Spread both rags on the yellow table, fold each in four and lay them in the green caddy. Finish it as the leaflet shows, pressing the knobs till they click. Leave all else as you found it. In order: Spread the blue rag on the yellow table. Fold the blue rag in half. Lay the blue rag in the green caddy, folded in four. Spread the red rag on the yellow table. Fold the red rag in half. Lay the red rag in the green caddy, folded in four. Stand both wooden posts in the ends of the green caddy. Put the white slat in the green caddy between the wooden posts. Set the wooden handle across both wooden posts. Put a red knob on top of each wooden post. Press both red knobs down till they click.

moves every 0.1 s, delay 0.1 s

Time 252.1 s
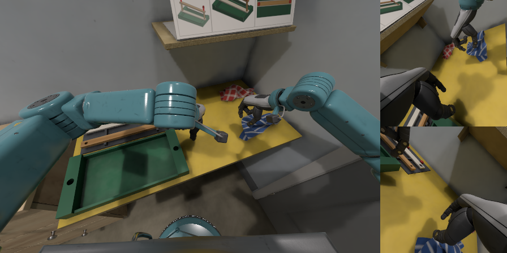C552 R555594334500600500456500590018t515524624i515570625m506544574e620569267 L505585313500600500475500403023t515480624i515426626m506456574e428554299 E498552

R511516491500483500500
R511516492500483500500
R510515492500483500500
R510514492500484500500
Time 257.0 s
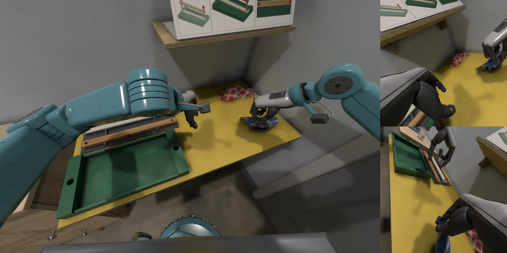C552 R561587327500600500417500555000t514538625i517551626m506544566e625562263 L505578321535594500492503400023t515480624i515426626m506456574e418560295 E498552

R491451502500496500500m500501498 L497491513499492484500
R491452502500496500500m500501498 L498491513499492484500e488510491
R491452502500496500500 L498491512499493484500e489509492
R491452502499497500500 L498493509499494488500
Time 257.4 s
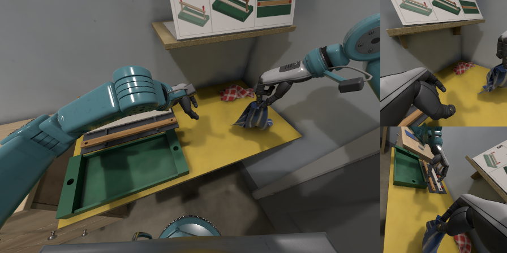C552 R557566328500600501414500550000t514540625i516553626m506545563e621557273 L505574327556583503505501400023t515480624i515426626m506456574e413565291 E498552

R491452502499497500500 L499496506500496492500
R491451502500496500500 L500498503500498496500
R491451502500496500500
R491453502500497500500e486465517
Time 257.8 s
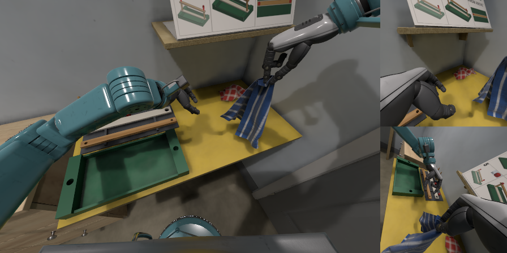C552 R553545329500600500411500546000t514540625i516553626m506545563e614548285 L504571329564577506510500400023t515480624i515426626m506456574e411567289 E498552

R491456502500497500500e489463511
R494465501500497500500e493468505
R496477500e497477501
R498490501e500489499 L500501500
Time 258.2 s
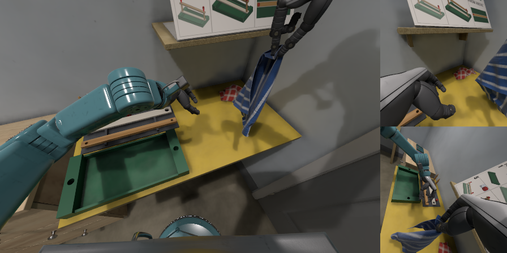C552 R550530330500600499409500542000t514540625i516553626m506545563e608534290 L504572329564577506510500400023t515480624i515426626m506456574e411567289 E498552

hold
R500500500
hold
hold
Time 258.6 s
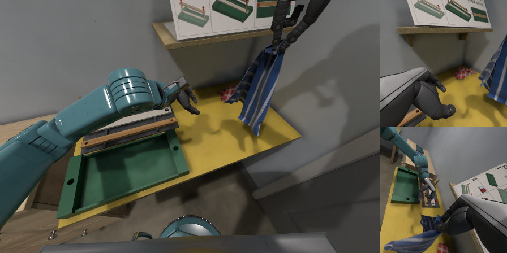C552 R550527330500600500409500542000t514540625i516553626m506545563e608531290 L504572329564577506510500400023t515480624i515426626m506456574e411567289 E498552

hold
hold
hold
hold
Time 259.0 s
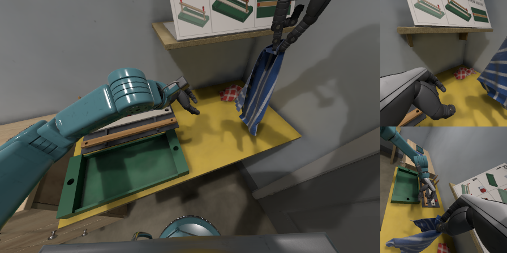C552 R550527330500600500409500542000t514540625i516553626m506545563e608531290 L504572329564577506510500400023t515480624i515426626m506456574e411567289 E498552

hold
hold
hold
hold
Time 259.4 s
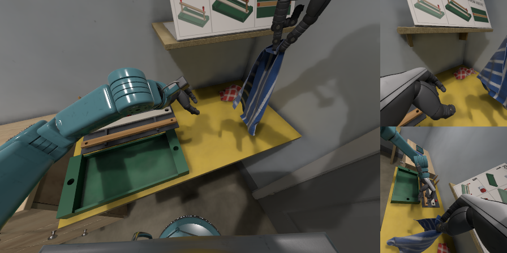C552 R550527330500600500409500542000t514540625i516553626m506545563e608531290 L504572329564577506510500400023t515480624i515426626m506456574e411567289 E498552

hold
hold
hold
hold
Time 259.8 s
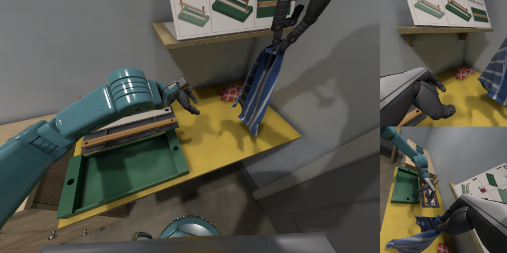C552 R550527330500600500409500542000t514540625i516553626m506545563e608531290 L504572329564577506510500400023t515480624i515426626m506456574e411567289 E498552

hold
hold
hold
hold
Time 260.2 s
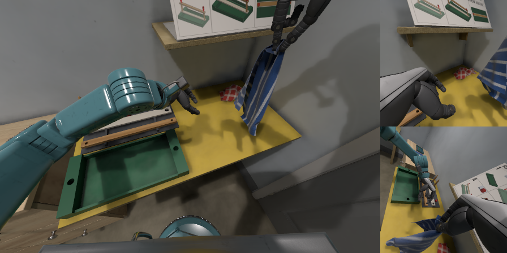C552 R550527330500600500409500542000t514540625i516553626m506545563e608531290 L504572329564577506510500400023t515480624i515426626m506456574e411567289 E498552

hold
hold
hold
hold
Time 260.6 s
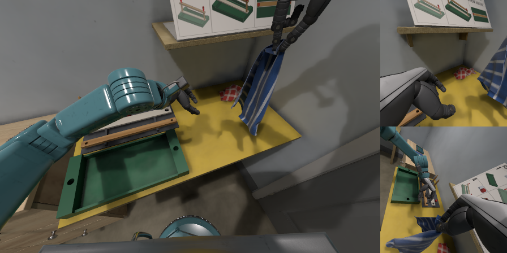C552 R550527330500600500409500542000t514540625i516553626m506545563e608531290 L504572329564577506510500400023t515480624i515426626m506456574e411567289 E498552

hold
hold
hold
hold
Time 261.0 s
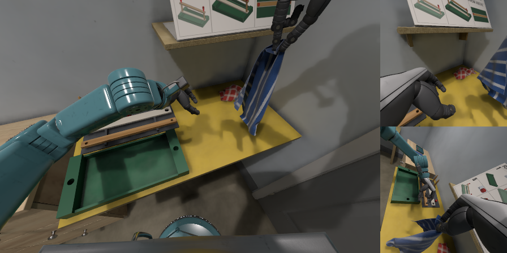C552 R550527330500600500409500542000t514540625i516553626m506545563e608531290 L504572329564577506510500400023t515480624i515426626m506456574e411567289 E498552

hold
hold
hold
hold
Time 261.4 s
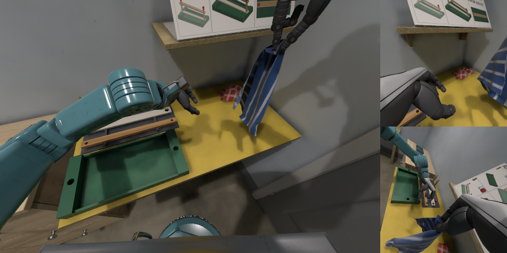C552 R550527330500600500409500542000t514540625i516553626m506545563e608531290 L504572329564577506510500400023t515480624i515426626m506456574e411567289 E498552

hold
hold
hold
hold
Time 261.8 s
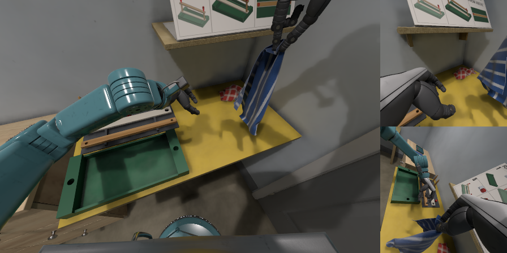C552 R550527330500600500409500542000t514540625i516553626m506545563e608531290 L504572329564577506510500400023t515480624i515426626m506456574e411567289 E498552

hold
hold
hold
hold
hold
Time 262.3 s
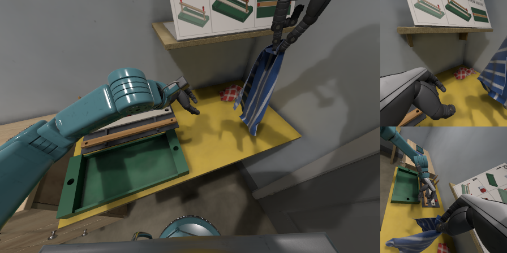C552 R550527330500600500409500542000t514540625i516553626m506545563e608531290 L504572329564577506510500400023t515480624i515426626m506456574e411567289 E498552

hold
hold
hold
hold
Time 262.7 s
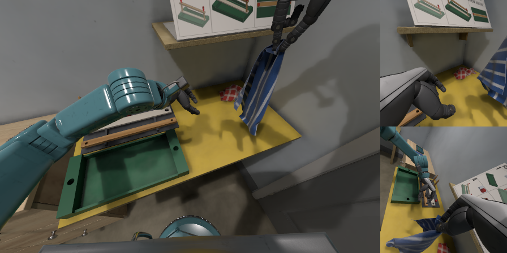C552 R550527330500600500409500542000t514540625i516553626m506545563e608531290 L504572329564577506510500400023t515480624i515426626m506456574e411567289 E498552

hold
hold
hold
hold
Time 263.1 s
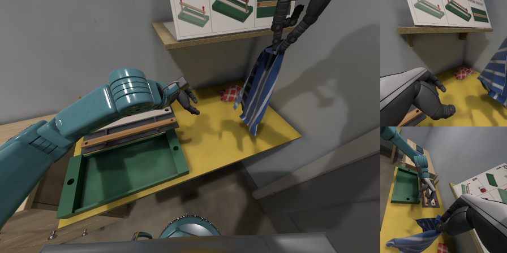C552 R550527330500600500409500542000t514540625i516553626m506545563e608531290 L504572329564577506510500400023t515480624i515426626m506456574e411567289 E498552

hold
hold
R500500500500503500500 L502499500500499500500t500501500i500499500
R500500500500506500500 L504497500500498499500
R500500500500511500500 L507495500501496499500
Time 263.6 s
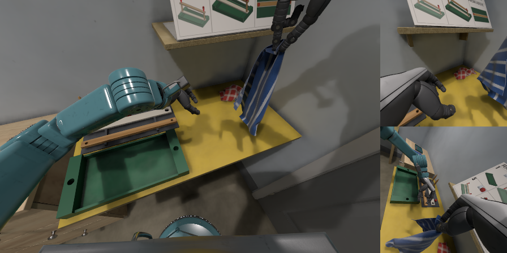C552 R550527330500600500410500544000t514540625i516553626m506545563e608531290 L505572329564577507511500401024t515480624i515426626m506456574e411567289 E498552

R500500500500515500500 L509493501501494499500
R500500500501518500500 L511492501500493499500
R500499500501519500500 L511491501500493499500
R500499500500518500500 L511491501501493499500
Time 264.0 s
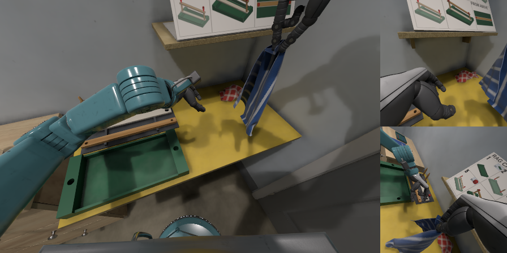C552 R550527330500600500420500561000t514540625i516553626m506545563e610530289 L508569329565575512518500402025t515480624i515425626m506456574e417567291 E498552

R500500500500518500500 L511492501501493498500
R500501500500518500500 L511492501500493498500
R500500500500518501500 L511491501500493499500
R500499500500518500500 L511491501501493499500e518490508
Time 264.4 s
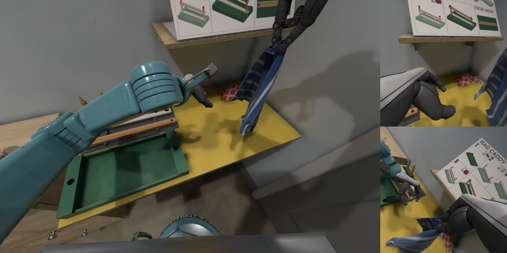C552 R550527330500600500442500582000t514540625i516553626m506545563e611529288 L513565330565574520529500404025t515480624i515425626m506456574e425566294 E498552

R501500500500519500500e502489497 L511492501501493498500e516488508
R500500500500518500500e503485494 L511492501500493498500e516486508
R500499500500518500500e502483494 L512491500500493499500e517486506
R500499500500518500500e500483495 L511492500501493499500e517486505
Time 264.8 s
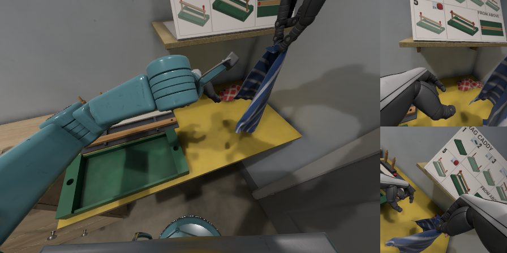C552 R550527330500600500466500594000t514540625i516553626m506545563e611524286 L518561331564572527539500408025t515480624i515425626m506456574e432560298 E498552

R500500500500517500500e499484496 L510492501501493499500e515486505
R500501500500513500500 L508494501500495499500e511487504
R500500500500509500500e499491498 L505496500500497499500e506489503
L502498500
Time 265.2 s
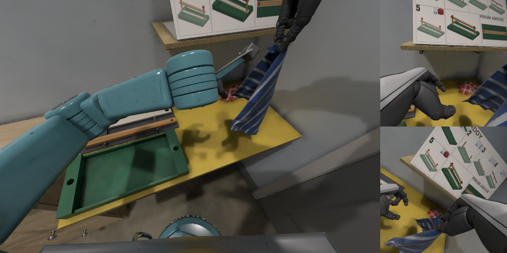C552 R550527330500600500488500599000t514540625i516552626m506545563e611518285 L522558331562571533547500412025t515480624i515425626m506456574e438555300 E498552

L501500500500499500500
hold
R500500500 L500500500
hold
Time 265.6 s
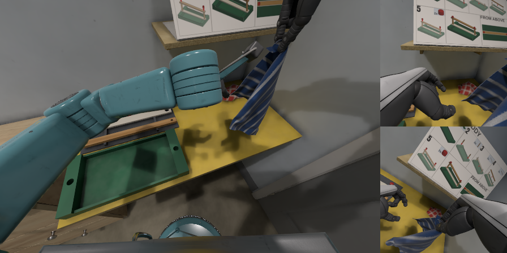C552 R550527330500600500490500600000t514540625i516552626m506545563e611517284 L523558331562571534548500412025t515480624i515425626m506456574e439553300 E498552

hold
hold
hold
hold
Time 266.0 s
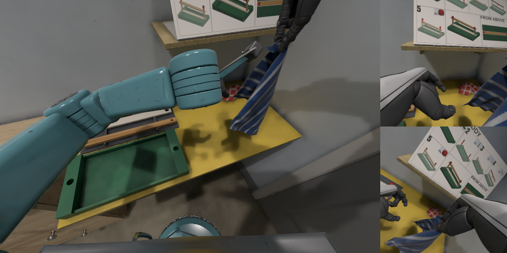C552 R550527330500600500490500600000t514540625i516552626m506545563e611517284 L523558331562571534548500412025t515480624i515425626m506456574e439553300 E498552

hold
hold
hold
hold
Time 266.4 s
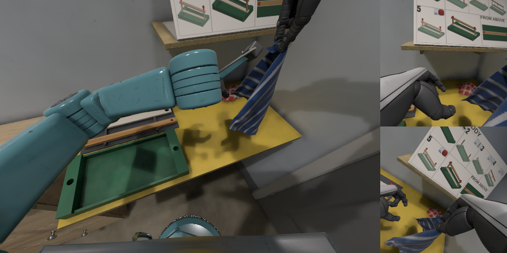C552 R550527330500600500490500600000t514540625i516552626m506545563e611517284 L523558331562571534548500412025t515480624i515425626m506456574e439553300 E498552

hold
hold
hold
hold
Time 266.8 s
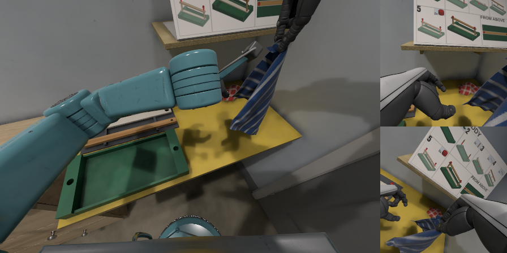C552 R550527330500600500490500600000t514540625i516552626m506545563e611517284 L522558331562571534548500412025t515480624i515425626m506456574e439553300 E498552

hold
hold
hold
hold
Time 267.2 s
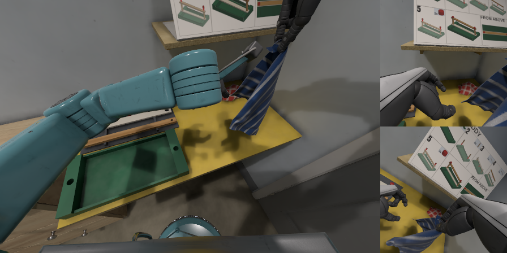C552 R550527330500600500490500600000t514540625i516552626m506545563e611517284 L522558331562571534548500412025t515480624i515425626m506456574e439553300 E498552

hold
hold
L502501502500502500500t500495500i500506500
L504503505500505500500
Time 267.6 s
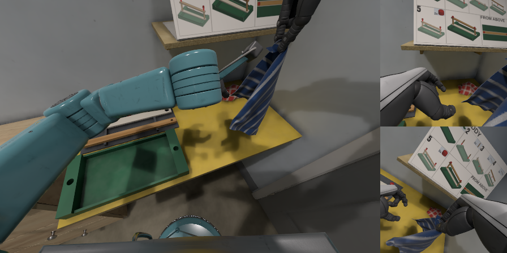C552 R550527330500600500490500600000t514540625i516552626m506545563e611517284 L523558331562571534548500412024t515480624i515426626m506456574e439553300 E498552

L509507510500509500500
L514510513500511500500t500498500i500504499
L519511513500509500500t500490498i501512497m500500498
L522511510500505499500t500501500i500502500m500500501
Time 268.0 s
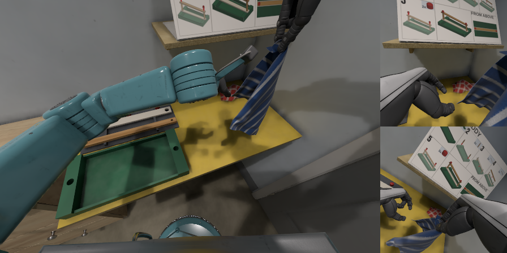C552 R550527330500600500490500600000t514540625i516552626m506545563e611517284 L527561336566571525536500407016t515475624i515432625m506456574e437555300 E498552

L521509508t500494499i500506499m500500499e514501500
L518508507t500504501i499494501m500500501e514498500
L513505505
L509503502m500500501
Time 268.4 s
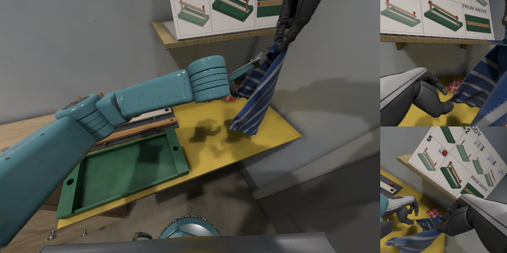C552 R550527330500600500490500600000t514540625i516552626m506545563e611517284 L536565339567571523533500406011t515472624i515435625m506457573e443556300 E498552

L504502501
hold
hold
L500500500t500497500i500502500
Lt500495500i500504500
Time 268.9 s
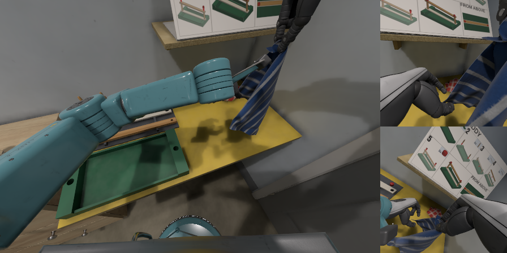C552 R550527330500600500490500600000t514540625i516552626m506545563e611517284 L537565339567571523533500406016t515475624i515432625m506457574e445556299 E498552

Lt500495500
Lt500496500i500504500
Lt500496500i500504500
Li500504500
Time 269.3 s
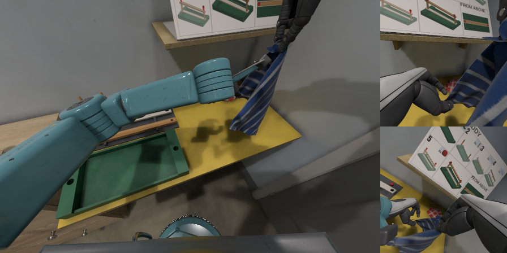C552 R550527330500600500490500600000t514540625i516552626m506545563e611517284 L537565339567570523533500406008t515469624i515436625m506457574e445556299 E498552

Lt500496500i501504500
Lt500496500i501504500
Lt499496500i500504500
Lt500496500i500504500
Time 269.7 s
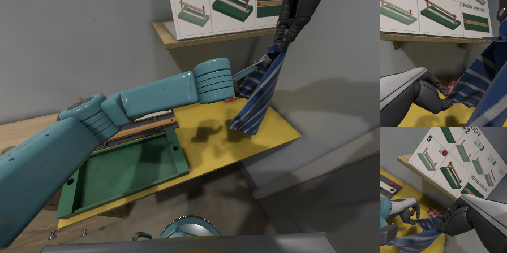C552 R550527330500600500490500600000t514540625i516552626m506545563e611517284 L537565339567570523533500406001t516465624i516441625m506457574e445556299 E498552

Lt500496500i500504500
Lt500496500i501505500
Lt500496500i501505500
Lt500495500i501505499
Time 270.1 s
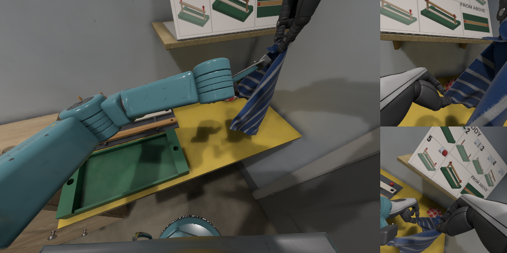C552 R550527330500600500490500600000t514540625i516552626m506545563e611517284 L537565339567570523533500406000t515461624i516445626m506457574e445556299 E498552

Lt500494500i501506499
Lt500493499i501507498
Lt500494498
Lt501490496i502511496m500500498
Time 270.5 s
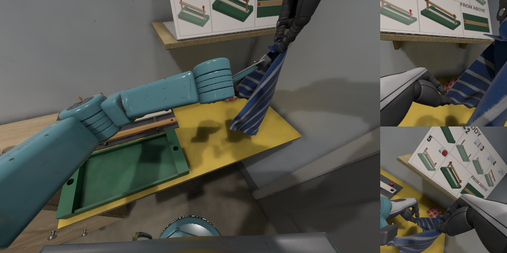C552 R550527330500600500490500600000t514540625i516552626m506545563e611517284 L537565339567570523533500406000t515460626i517446626m506457574e445556299 E498552

Lt501486495i502515495m500500497
Lm500500497
Lm500500497
Lm500500497
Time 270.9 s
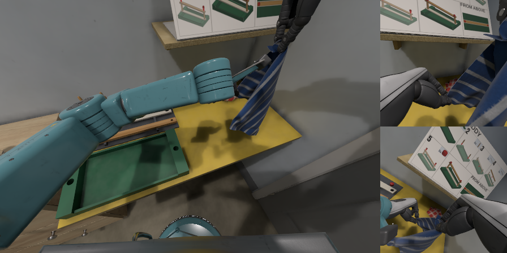C552 R550527330500600500490500600000t514540625i516552626m506545563e611517284 L537565339567570523533500406000t515461626i516448626m506456570e445556299 E498552

Lm500500497
Lm500500497
Lm500500497
Lm500500497
Lm500500497
L499500500500500501500
R504503500500500502500 L493497497500501503500m500499498
R508507501500500504500 L485493492500502505500
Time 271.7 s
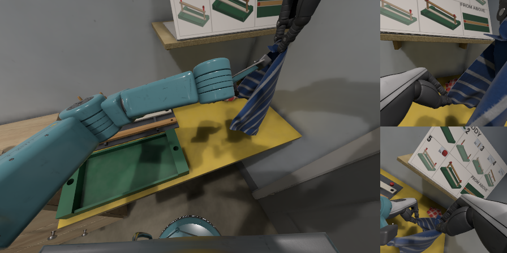C552 R550527330500600500490500600000t514540625i516552626m506545563e611517284 L537565339567571523533500406000t515461626i516448626m506456565e445556299 E498552

R514512502499499507500 L475486486500504508500m500499499
R517517503499498509500 L466481482500505511500
R516524504498498511500 L464474479500506513500e476472504
R512529505498498512500 L467468477500506515500e477454504
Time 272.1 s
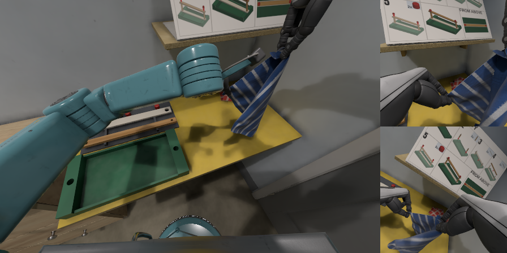C552 R555532330491600499489500599000t514540625i516552626m506545563e618523279 L527560334560578521529503404000t515461626i516448626m506455563e438552300 E498552

R505535503498498513500 L473463477499506516500e481437501
R498538500499499513500 L479460478499507516500e486430495
R489539495499499514500 L486458483499507517500e494429489
R481538490498498514500 L494460488500507518500e503436486
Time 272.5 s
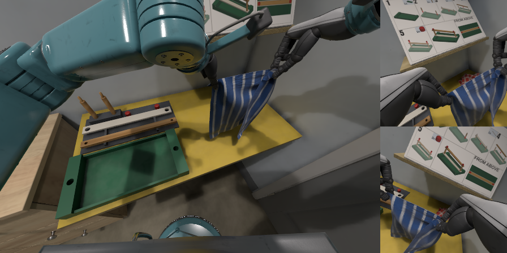C552 R556546331472596495486501599000t514540625i516552626m506545563e626533270 L515546324543589516518508402000t515461626i516448626m506455563e429528300 E498552

R474535486498498514500 L502463491500507518500e511442482
R470531485498498514500 L507468493499507516500e518450481
R474523487498498511500 L507475495499505512500e517466485
R482515491499499507500 L506484497500503508500
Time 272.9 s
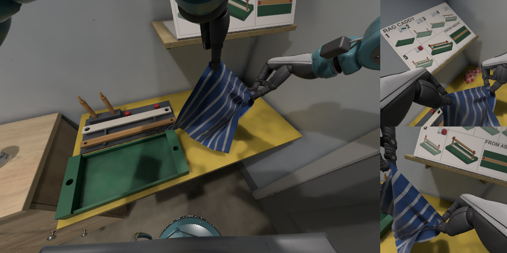C552 R547558327456589492483500599000t514540625i516552626m506545563e629539264 L513532320523597512507511401000t515461626i516448626m506455563e434503293 E498552

R490509496499500504500 L503493500500502504500
hold
hold
hold
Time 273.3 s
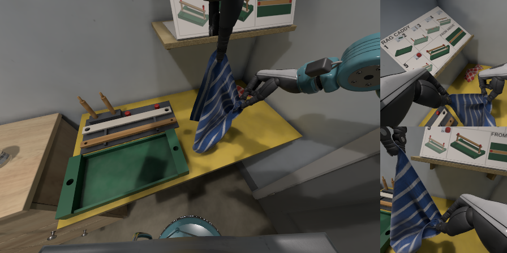C552 R540564323448585490482500598000t514540625i516552626m506545563e629541264 L515527319513599511501511401000t515460625i517449626m506455563e437498291 E498552

hold
hold
hold
hold
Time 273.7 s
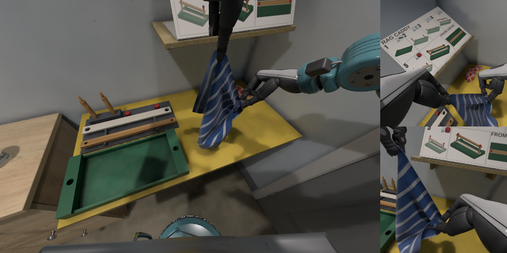C552 R540564323448585490482500598000t514540625i516552626m506545563e629541264 L515527319513599511501511401000t515460625i517449626m506455563e437499291 E498552

hold
hold
hold
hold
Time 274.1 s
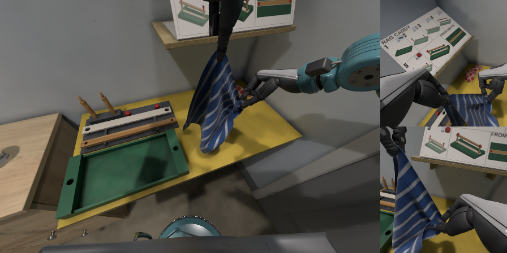C552 R540564324448585490482500598000t514540625i516552626m506545563e629541264 L515527319513599511501511401000t515460625i517449626m506455563e437499291 E498552

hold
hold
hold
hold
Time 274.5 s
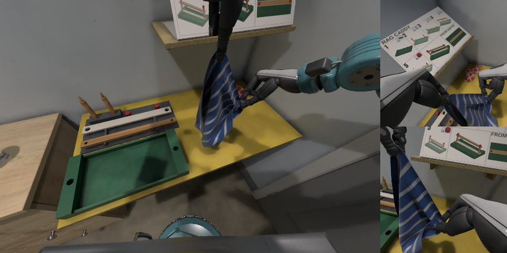C552 R540564324448585490482500598000t514540625i516552626m506545563e629541264 L515527319513598511501511401000t515460625i517449626m506455563e437499291 E498552

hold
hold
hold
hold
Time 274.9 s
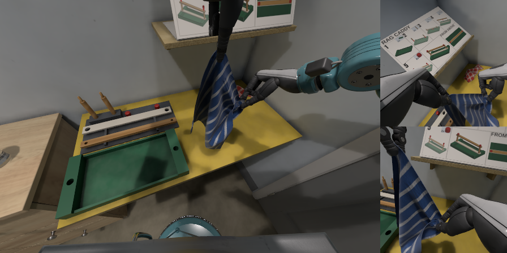C552 R540564324448585490482500598000t514540625i516552626m506545563e629541264 L515527319513598511501511401000t515460625i517449626m506455563e437499291 E498552

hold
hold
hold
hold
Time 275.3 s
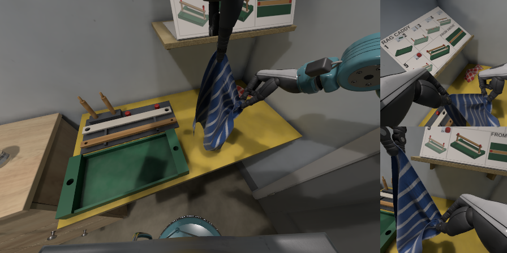C552 R540564324448585490482500598000t514540625i516552626m506545563e629541264 L515527319513598511501511401000t515460625i517449626m506455563e437499291 E498552

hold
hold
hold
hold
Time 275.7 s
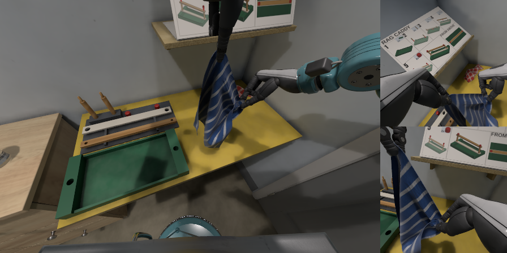C552 R540564324448585490482500598000t514540625i516552626m506545563e629541264 L515527319513598511501511401000t515460625i517449626m506455563e437499291 E498552

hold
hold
Rt502512496i502488496
Rt501502498i500498499m500499504
